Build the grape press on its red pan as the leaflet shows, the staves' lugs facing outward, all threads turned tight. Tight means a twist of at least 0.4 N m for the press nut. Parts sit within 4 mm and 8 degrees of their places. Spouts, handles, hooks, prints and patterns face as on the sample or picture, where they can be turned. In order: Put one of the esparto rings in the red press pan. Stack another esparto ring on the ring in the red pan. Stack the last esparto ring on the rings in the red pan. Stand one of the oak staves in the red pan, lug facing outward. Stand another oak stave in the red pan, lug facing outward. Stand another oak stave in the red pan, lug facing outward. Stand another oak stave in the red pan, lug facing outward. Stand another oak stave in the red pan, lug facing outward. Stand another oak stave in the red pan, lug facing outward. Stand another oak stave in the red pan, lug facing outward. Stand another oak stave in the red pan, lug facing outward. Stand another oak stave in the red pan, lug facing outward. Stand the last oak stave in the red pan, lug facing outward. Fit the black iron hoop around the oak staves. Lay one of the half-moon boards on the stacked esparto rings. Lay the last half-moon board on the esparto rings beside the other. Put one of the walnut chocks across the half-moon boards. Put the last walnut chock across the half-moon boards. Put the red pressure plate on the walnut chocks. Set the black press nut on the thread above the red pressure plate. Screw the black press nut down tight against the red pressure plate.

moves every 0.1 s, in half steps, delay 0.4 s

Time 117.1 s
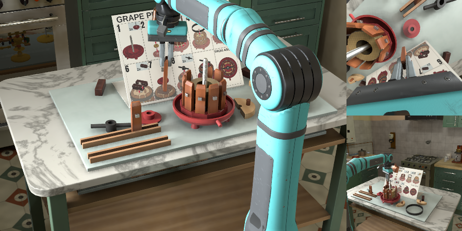C532 R495696631496600500400496498010

R528496511502544499500
R529496508500544500500
R527498509499544498500
R528500506499544498500
R528500506499542498500
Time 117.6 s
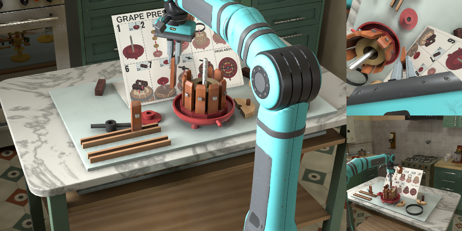C532 R501696634498600501406497534010

R529500503499542498500
R528500502499544498500
R529502499499544498500
R529504496499544498500
R528506493499540498500
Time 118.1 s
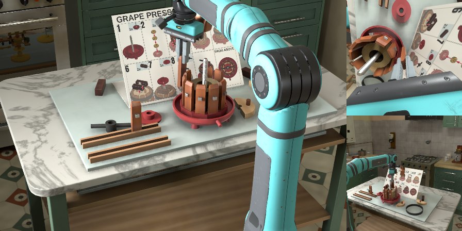C532 R507696636498600501423498564010

R526508489497538499500
R523508484498530501500
R519508484500520500500
R512508485500510500500
R505504488
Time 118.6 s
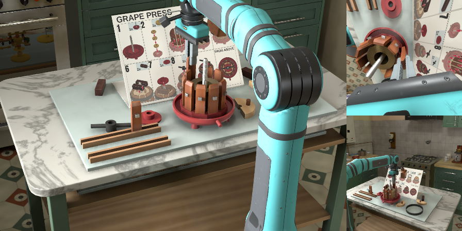C532 R514697636500600501450500586010

R503502492500502500500
hold
R501498497
hold
hold
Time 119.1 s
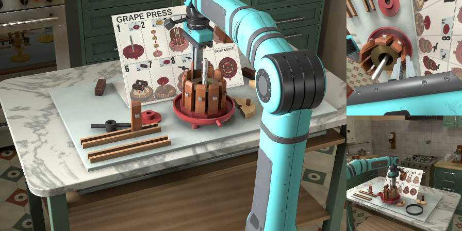C532 R517700633500600500461500592010

hold
hold
R498498496
hold
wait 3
R501498497
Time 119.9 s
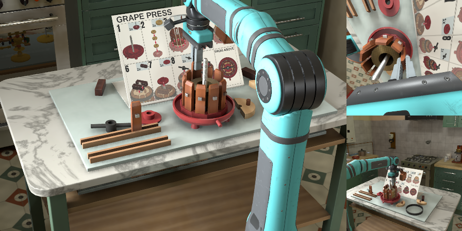C532 R517700633500600500461500592010

R501500497
R501504497
R501508497
R501510497
R501512497
R499512498
R499512498
R499510498
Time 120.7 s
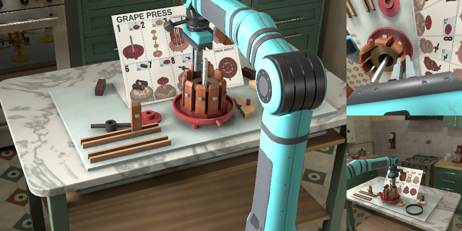C532 R517701633500600500461500592010

R501508497
R501506497
R501502497500500500522
hold
hold
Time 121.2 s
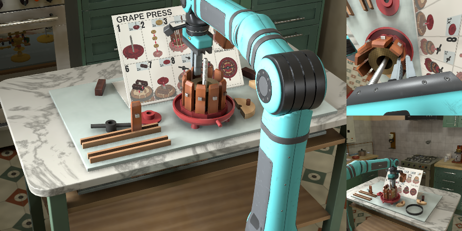C532 R517704633500600500461500592010

hold
hold
hold
hold
hold
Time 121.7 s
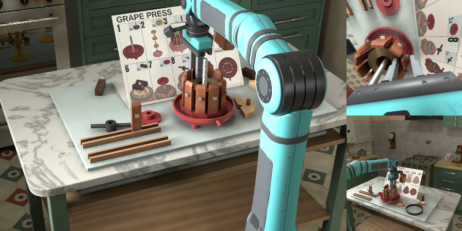C532 R517705633500600500461500592032

R499482498
R497464495
R485442483
R468436467
R443448446
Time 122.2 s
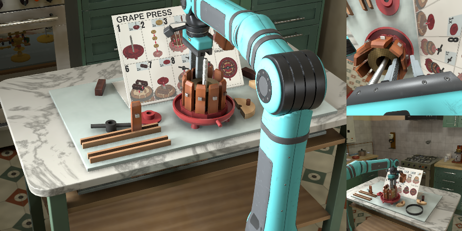C532 R517705633500600500461500592032

R428468429
R416484417
R415494415
R413500416
R413504416499502503500
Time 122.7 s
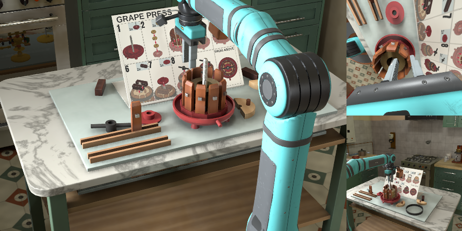C532 R510694626500600500461500592032

R413508416
R416512417
R424518424
R434526437
R455530455
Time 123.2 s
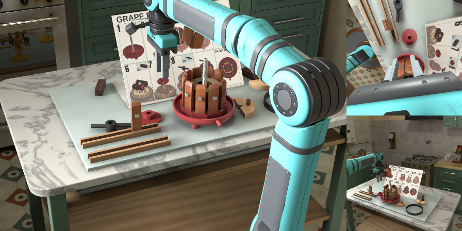C532 R490693608500600500462500592032

R474530475
R489522488
R497512495
R501504497
R502500499
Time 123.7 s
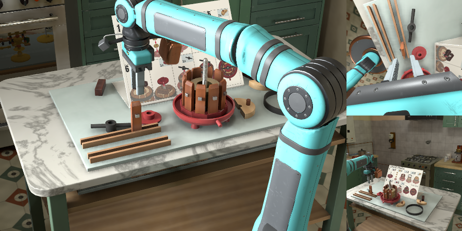C532 R475698593500600500462500593032

hold
hold
hold
R502512499
R502526499
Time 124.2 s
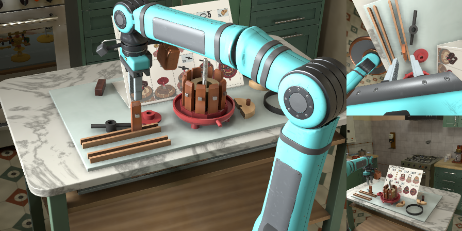C532 R474701593500600500462500593032

R502540499
R502544499
R502540499
R501530497
R501514497
R501506497
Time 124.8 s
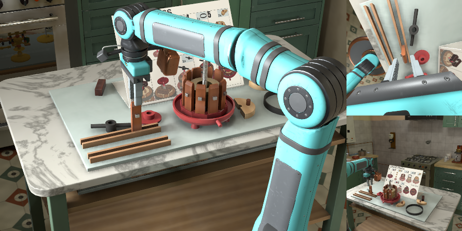C532 R474706593500600500462500593032

R502500499
R502498499500500500468
hold
hold
hold
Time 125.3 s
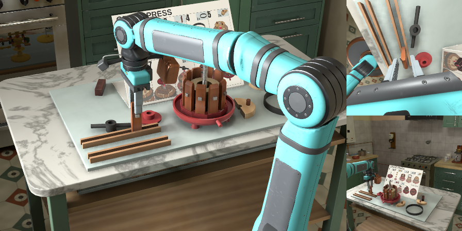C532 R474712593500600500462500593032

R502496499
R502478499
R506456499500498500500
R527430500500496500500
R552414501500490500500
R576404504500482500500
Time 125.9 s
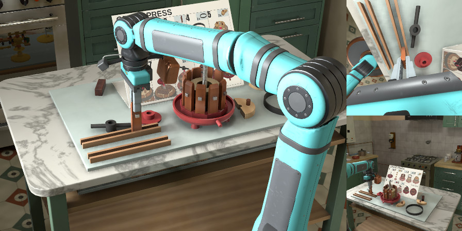C532 R474712593500600500462500593010

R589404509498474501500
R595410515497466499500
R598416520497460499500
R596426525499456498500
R595436528499456498500
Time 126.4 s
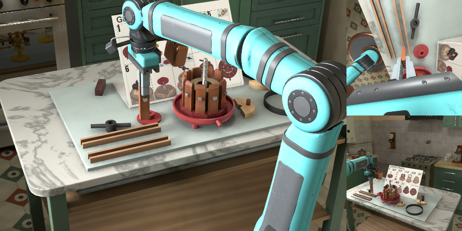C532 R481697593500600500457500590010

R590446531499454498500
R585454535501454497500
R580464538502454499500
R576472540502454499500
R571480543502454499500
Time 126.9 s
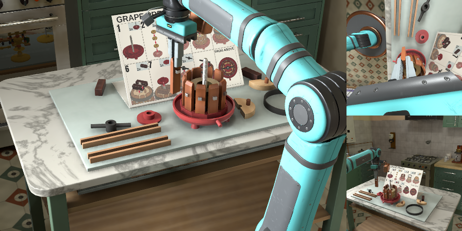C532 R503678598500600498431501573010

R567490544502454499500
R564504546502454499500
R561516545502454499500
R555536546502456499500
R549558543503456501500
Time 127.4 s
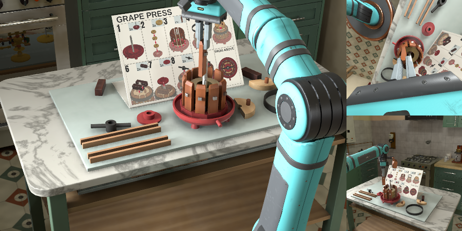C532 R521670607500600498410501543010

R537586533503462501500
R524604521503470501500
R512602510501480502500
R503586501
R498558496500496500500
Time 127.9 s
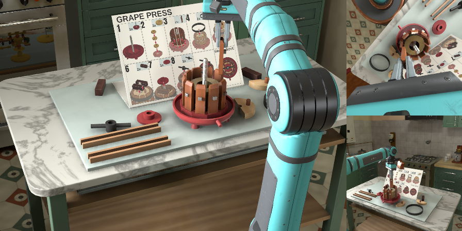C532 R535676618501600499400501508010

R497534495
R498514496
hold
hold
hold
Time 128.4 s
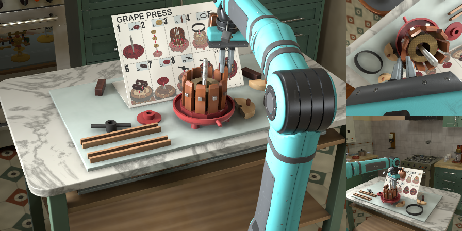C532 R538698621500600499400500492010

R501498497
R501500497
R501502497
R501506497
R501510497
R501512497
R499512498
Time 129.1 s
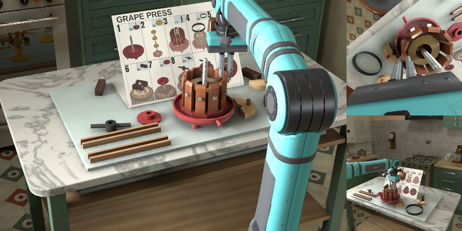C532 R537700621500600499400500492010

R499510498
R499510498
R501510497
R501508497501500502500
R501506497501500502522
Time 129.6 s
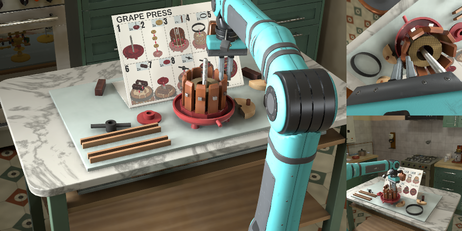C532 R537703621500600499400500492010

hold
hold
hold
hold
hold
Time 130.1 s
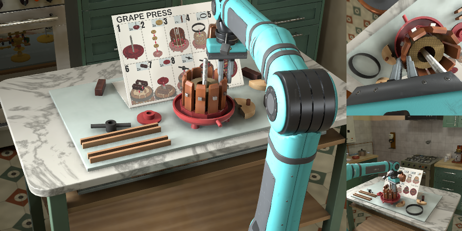C532 R537705621500600500400500492024

R500494500
R500480500
R504464500
R523450506500502500500
R547446519500506500500
R574470535500516500500
R590502544500522500494
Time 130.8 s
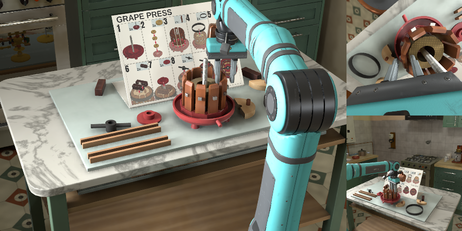C532 R537704621500600500400500492032

R591536548500526500500
R585556549501526497500
R577572546501526497500
R569582544501524497500
R558582536502518499500
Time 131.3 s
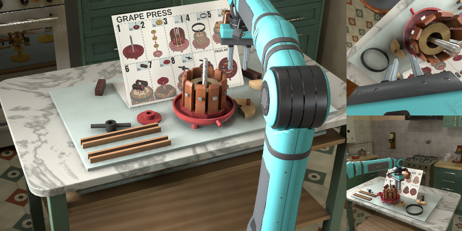C532 R549697626499600500400499500031

R546576528502512499500
R532560520
R522542512500504500500
R512524505
R505512502
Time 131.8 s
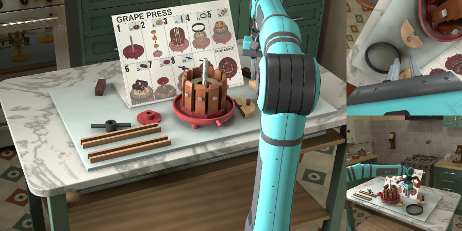C532 R566713637500600500402500520026

hold
hold
hold
R500512496
R500526496
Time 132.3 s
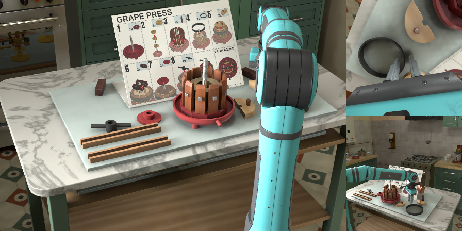C532 R571723640499600500403499523026

R498534496
R499528498
R499518498
hold
hold
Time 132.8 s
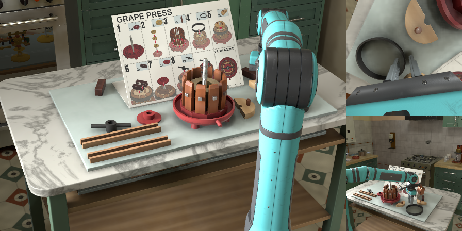C532 R572726640499600500403499523026

hold
R501498497502500499474
hold
hold
hold
R499486498
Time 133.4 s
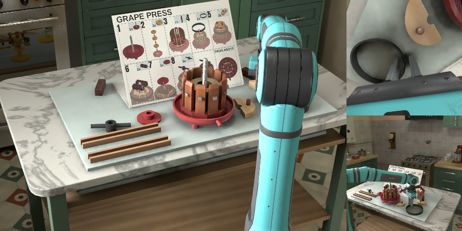C532 R571730640499600500403499523026

R499468498
R489440496500502500500
R475412495499504498500
R457390495499510498500
R445380497499518498500
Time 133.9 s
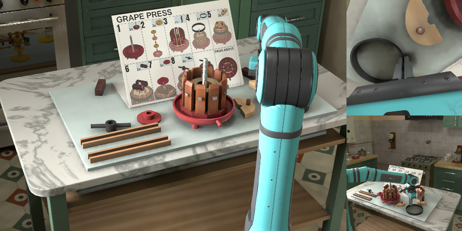C532 R572729640500600500403500523003

R437382496497526499500
R430386495497532499500
R425394493498536501500
R422400492498540501500
R421414491498544501500
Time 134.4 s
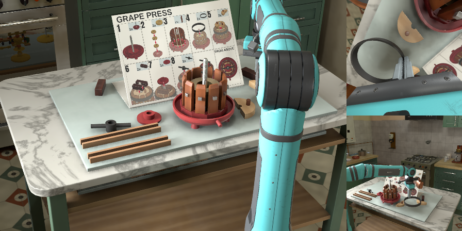C532 R565710640500600500404500529003

R420426493498544501500
R421442491500544500500
R423456490500544500500
R423474490500546500500
R423494490500546500500
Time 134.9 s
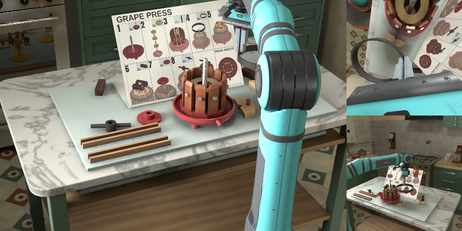C532 R548687639500600499417501556003

R422522488500542500500
R423552485502538499500
R435568486502528499500
R453570488502518499500
R473554491500508500500
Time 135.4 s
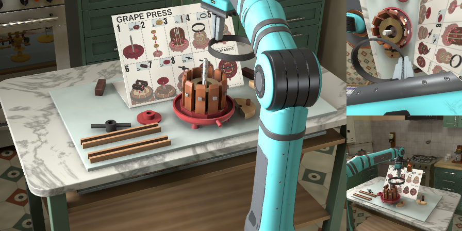C532 R530678638499600499443500582003

R488534495
R494514496
R498504496
hold
hold
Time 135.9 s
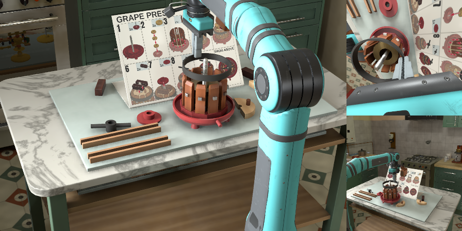C532 R517692635500600501461499592003

R501496497497500499500
hold
hold
hold
R501498497502500499500
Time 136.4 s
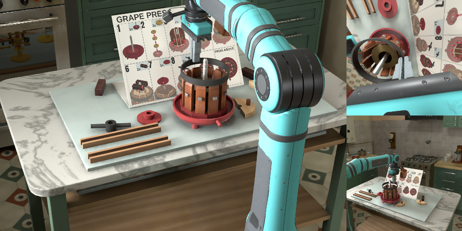C532 R516695635500600501461499592003

R501504497504500500500
R502506495506500504500
R502508495509500504500
R502506495512500505500
R502506495516500505500
R503504492516500505500
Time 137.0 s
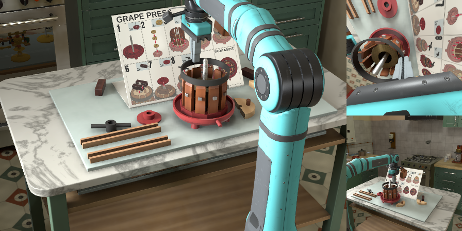C532 R516695635500600501461499592003

R503502492514500506500
R502500495511500504500
R501500497508500503512
hold
hold
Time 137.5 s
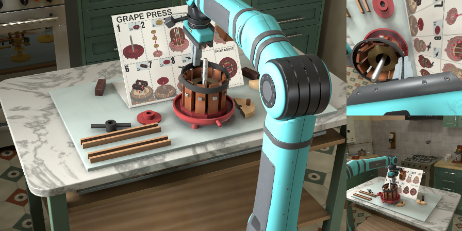C532 R516697634496599511461488591003

hold
hold
R501498497
hold
hold
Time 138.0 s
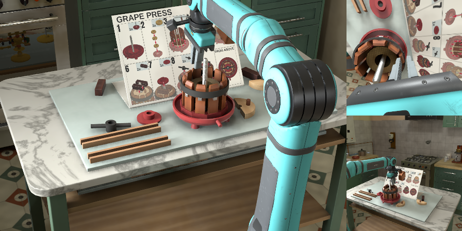C532 R516698634493598517462482591015

R511484499
R527472500
R561464501497498499500
R591470499492494497518
R614492496488492495500
R622516490485490492500
R616548482485490492500
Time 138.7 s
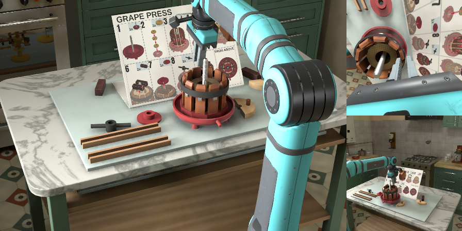C532 R519695634494598517462482591015

R605570476485490492500
R583590474487490493500
R563594475490492494500
R543582478493496495500
R525562483
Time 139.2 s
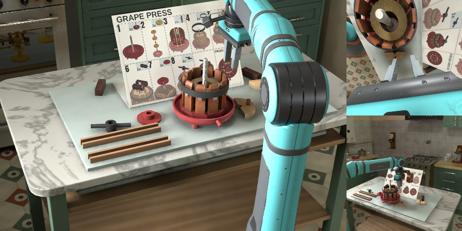C532 R545698633496600507455492589033

R512538489
R505522493
hold
hold
hold
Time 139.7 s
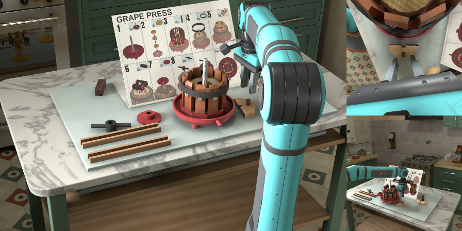C532 R557717628500600500451500587033

R501508497
R501520497
R501530497
R499534498
R499530498
R499522498
